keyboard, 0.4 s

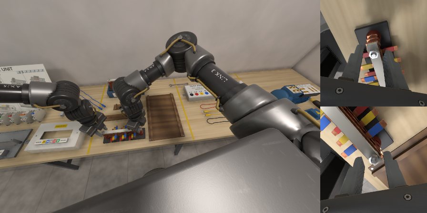R -116 554 266, 0 100 0, 32 0 95, 31. L -316 553 243, 1 100 0, 36 0 93, 31. Base. Camera 643, 0 80 60, 100 0 0

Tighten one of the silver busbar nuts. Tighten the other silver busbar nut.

R> d1 r27 w1 z29 L> r27 s1 z29
